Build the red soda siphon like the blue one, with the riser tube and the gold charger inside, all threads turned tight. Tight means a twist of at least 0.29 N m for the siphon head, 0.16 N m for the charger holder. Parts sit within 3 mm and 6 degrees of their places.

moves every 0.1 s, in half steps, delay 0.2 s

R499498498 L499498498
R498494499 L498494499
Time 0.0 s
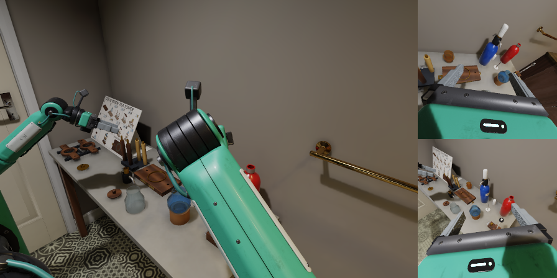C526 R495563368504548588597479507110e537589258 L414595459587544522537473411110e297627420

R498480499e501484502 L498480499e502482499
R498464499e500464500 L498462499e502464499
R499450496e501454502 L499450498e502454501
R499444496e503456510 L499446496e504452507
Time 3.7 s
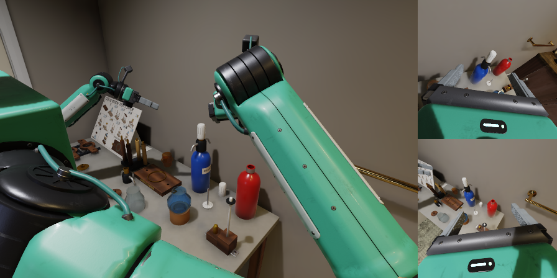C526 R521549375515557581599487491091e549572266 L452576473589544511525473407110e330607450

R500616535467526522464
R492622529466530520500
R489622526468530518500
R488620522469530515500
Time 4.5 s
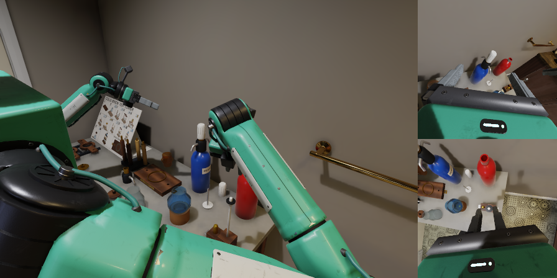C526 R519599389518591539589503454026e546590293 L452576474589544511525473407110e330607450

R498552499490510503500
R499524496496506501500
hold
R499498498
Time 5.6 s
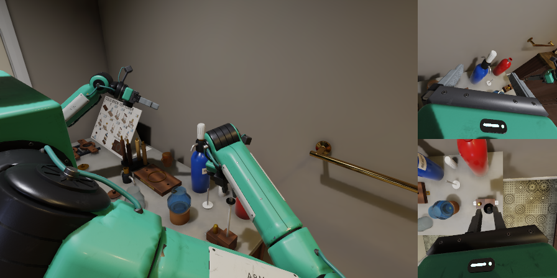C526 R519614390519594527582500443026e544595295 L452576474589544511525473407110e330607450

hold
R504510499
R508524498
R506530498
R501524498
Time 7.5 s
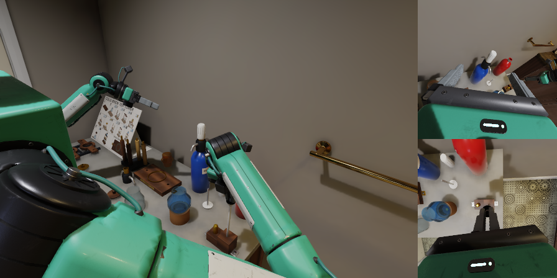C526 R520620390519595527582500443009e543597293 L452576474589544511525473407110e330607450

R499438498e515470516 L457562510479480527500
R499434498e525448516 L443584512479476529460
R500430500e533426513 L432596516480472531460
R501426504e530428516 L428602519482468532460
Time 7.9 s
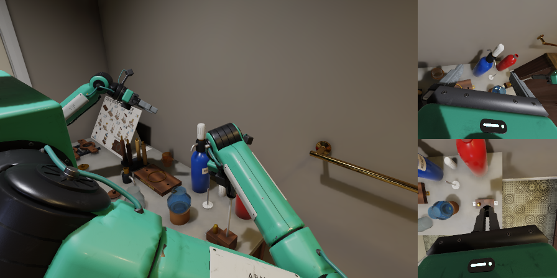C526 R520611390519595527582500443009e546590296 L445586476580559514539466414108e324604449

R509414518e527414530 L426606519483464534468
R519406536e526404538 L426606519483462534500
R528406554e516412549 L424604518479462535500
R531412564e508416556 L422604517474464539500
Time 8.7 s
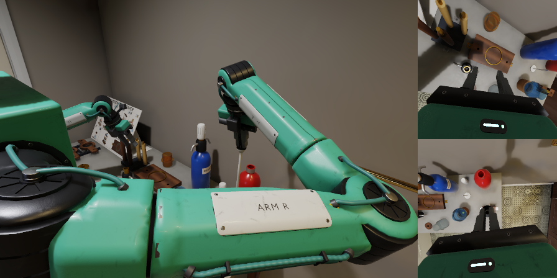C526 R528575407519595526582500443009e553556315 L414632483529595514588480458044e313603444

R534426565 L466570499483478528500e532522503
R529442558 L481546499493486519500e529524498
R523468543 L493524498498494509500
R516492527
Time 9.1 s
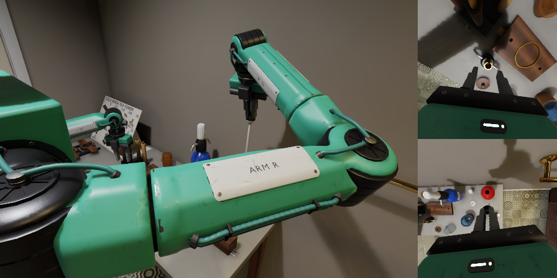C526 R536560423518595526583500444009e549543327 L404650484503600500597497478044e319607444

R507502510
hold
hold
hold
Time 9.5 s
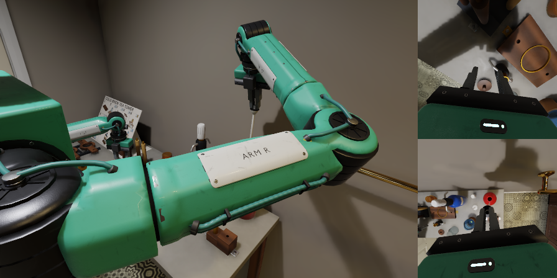C526 R539557428519595527583500444009e548542330 L404652484500600500598500479044e319607444

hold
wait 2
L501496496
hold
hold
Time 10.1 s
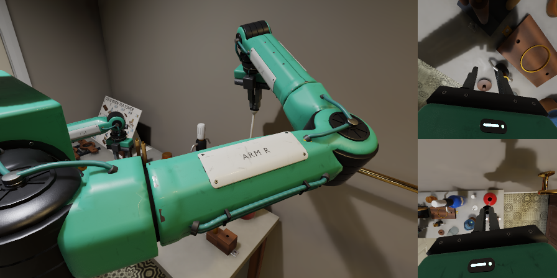C526 R539557428519594527583500444009e548543330 L404652484500600500598500479044e319607444

hold
L517486487500498500500
L535476475
L547482461e535502519
L549496453e532500518
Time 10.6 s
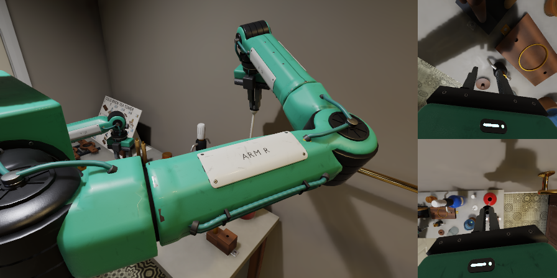C526 R539557428519594527583500444009e548543330 L408650482500600500598500480044e322608445

L538510460500502500500
L524518474
L511512488
hold
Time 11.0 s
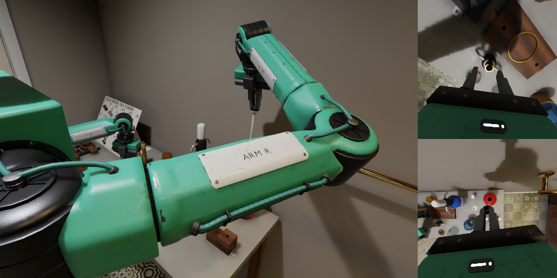C526 R539558428519594527583500444009e548543330 L416651474500600500598500479044e327610447

L499498498
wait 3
R514510511 L499514498
R525522522498500501500 L499528498
R525536520 L500534500
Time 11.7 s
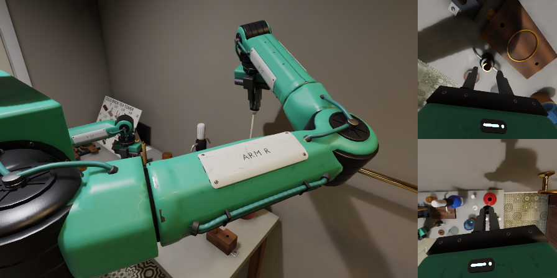C526 R539558428519594527583500444009e548543330 L416652474500600500598500479044e327610446

R514546513 L500532500
R507566502 L499530496500500500500
R501584498 L499524496
R501598496 L499514498
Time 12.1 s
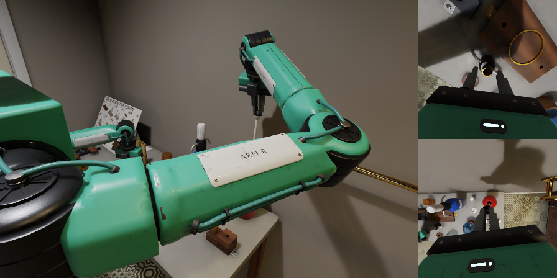C526 R543567433519595526583499444009e547548331 L416660474500600500598500479044e327612445

R501602498 L500504500500500500469
R499600498
R497598497
R499594496
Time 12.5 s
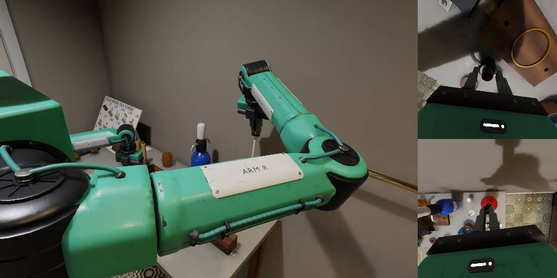C526 R544588433519595526583499444009e548559329 L416663474500600500598500479024e327613444

R499582496
R499562496
R501542498
R501530498
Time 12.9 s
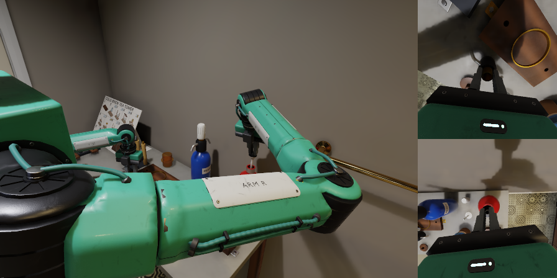C526 R543607433518595526583499444009e547567327 L416663474500600500598500479025e327613444

R499524498
R499520498
R499518496
R499512496
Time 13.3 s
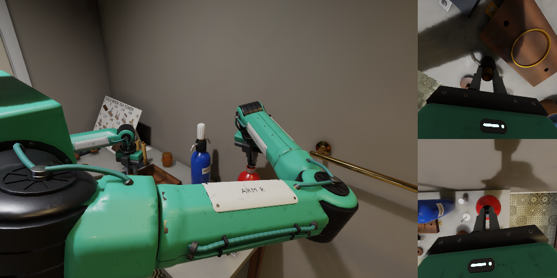C526 R544614433518595526583499444009e547570326 L416663474500600500598500479025e327613444

hold
hold
hold
R501498498
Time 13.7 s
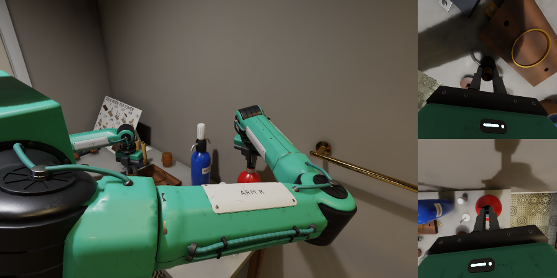C526 R543616433519595526583499444009e547571326 L416663474500600500598500479025e327613444

hold
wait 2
R499500498500500500519 L499474496
R499496498 L503448495
R499478498 L519428492500502500500
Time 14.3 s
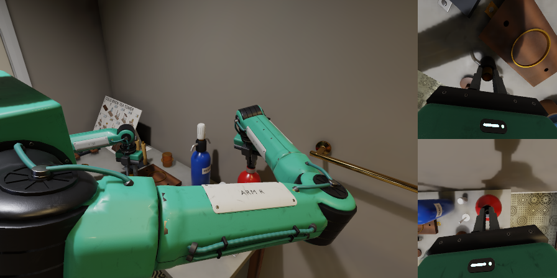C526 R543616433518595526583500444017e547571326 L416661474500600500598500479025e327612445

R501458498502498499500 L537422483500506500500e539482533
R501450496511490501500 L564428471500516500500e555462553
R502456491520480505500 L585438463500526500500e574454560
R507486479531470508500 L598450457500528500500e588462553
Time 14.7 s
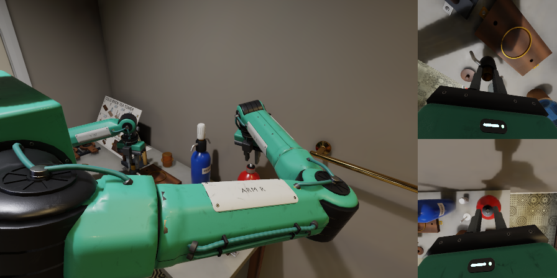C526 R543609433517594529584501446028e548568325 L424646471500600500596500473025e333607452

R509520466544460508540 L601458454498524499500e596466545
R510554455557450504540 L603460451498516499500e601462539
R510568449568446499540 L598458451500508500500e599456534
R511562451563456496540 L575462457502500499500e584464524
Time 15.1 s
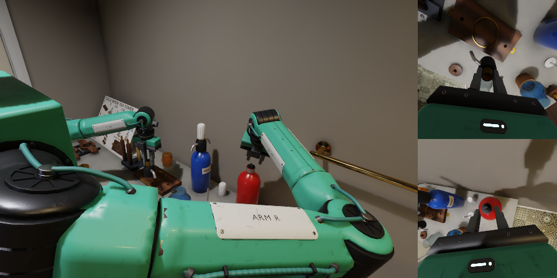C526 R545612428500581559595517476055e551577302 L446637462500600499590500457025e353599462

R510546462552470493536 L555468467499494498500e561468518
R504538472544478493500 L542474473498490499500e553476510
R503540474542478494500e461570453 L543472475500488500500e555472509
R504544478543480492500e443598469 L555466467500482500500e565466508
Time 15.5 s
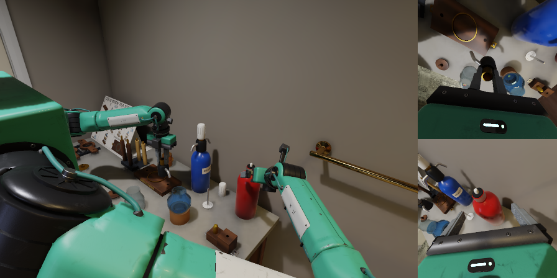C526 R547623419484552584598517508110e547588280 L460630454500600500591500460025e367592466

R500548485545484489500e426620488 L565458460499476498500e573456508
R497544497543486490500e420616511 L573454456499470498500e583446505
R493538512533490491500e432596530 L581450456500462500500e595448497
R492524521521496494500e454560536 L589448453500460500500e603446489
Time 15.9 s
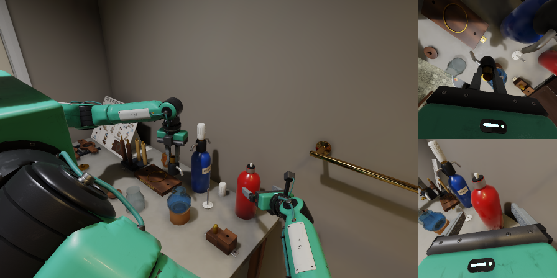C526 R548633416475526593597506524110e533610276 L473622446500600500597500476025e382582468

R491510513510498497500 L595448454500460500500e606450478
L597450455500460500500e605458467
R498496499 L597454455499462498500
L600456456499464498500
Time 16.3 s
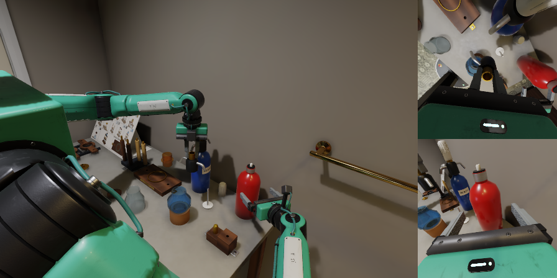C526 R547636419474517595596501527110e527618280 L494611437499600500600501505025e405572464

L601456460499464498500
L603458460502464499500
L605462459502466499500
L603464460499466498500
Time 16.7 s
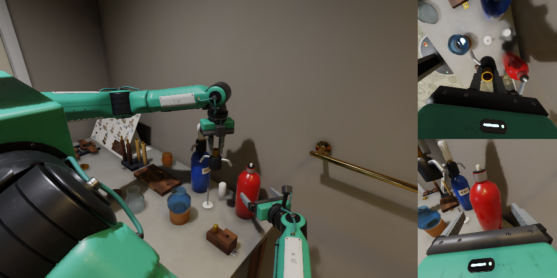C526 R547636419474517595596501527110e527618280 L516603428499600500595501532025e426565452

L600470463499466498500
L587480469501468498500
L562494478501474498500
L536500489501482498500
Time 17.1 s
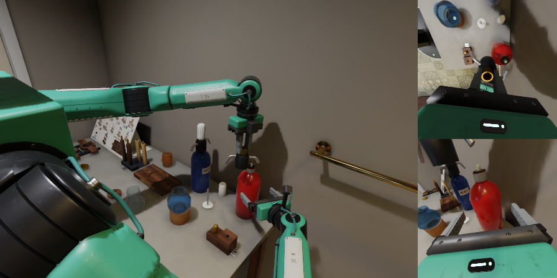C526 R548636419474517595596501527110e527618280 L537597419499600500584501554025e445556432

hold
L498498501
hold
L496498499
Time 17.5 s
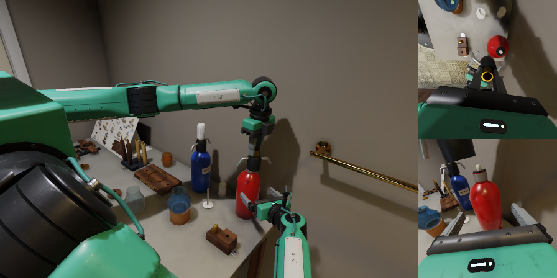C526 R547636419473517595596501527110e527618280 L542597418500600500579500561025e449555426

hold
hold
hold
hold
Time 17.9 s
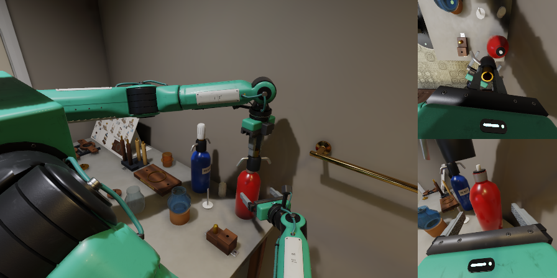C526 R547636419474517595596501527110e527618280 L542597418500600500579500561025e449555426

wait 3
R494498502 L494496500
L492496502
hold
L496498499
R498496499
R496496501
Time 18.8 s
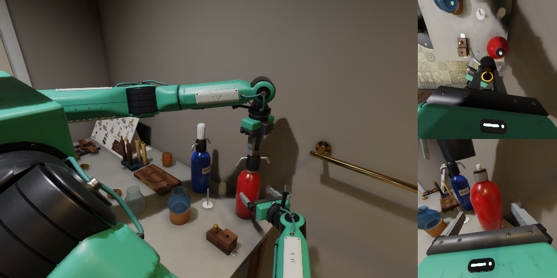C526 R547637419473517595596501527110e527618280 L542597418500600500579500561025e448555427

R491500513502500499500 L496496499
R486506531
R485508542502500499500
R484506546
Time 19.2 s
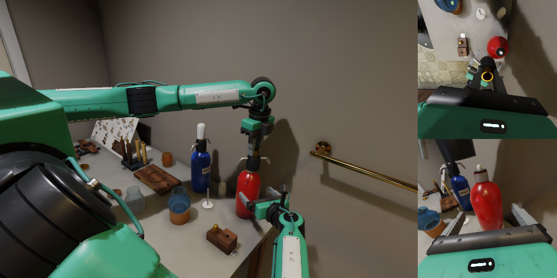C526 R546637422473517595596500527110e526619283 L542597418500600500579500561025e448555427

R484504544502502499500
R484502544
R485500540
R489498534
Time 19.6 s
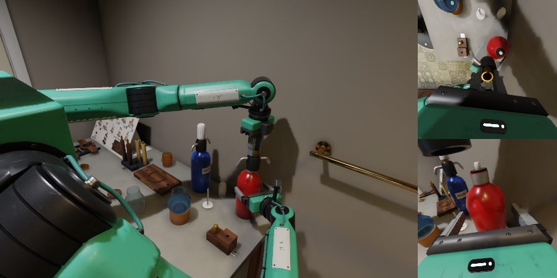C526 R543639432474515595596500526110e524621292 L542597418500600500579500561025e448555427

R492498521
hold
hold
R498498499500500500462
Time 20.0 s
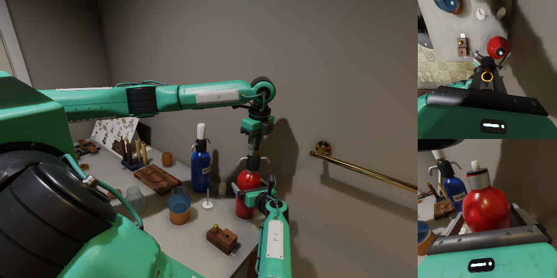C526 R542639437474516595597500526110e524621296 L542597418500600500579500561025e448555427

hold
hold
hold
hold
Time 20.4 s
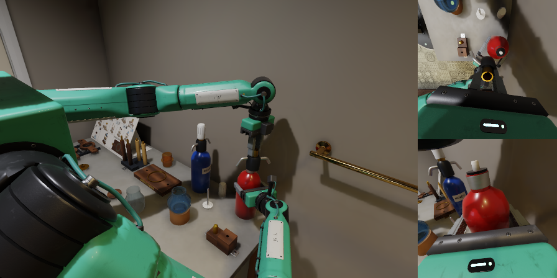C526 R542639437474515595597500526089e524622296 L542597418500600500579500561025e448555427

hold
R496496499
R493492496
R490486493
R482482482
R473486472
R470492467
R471496471
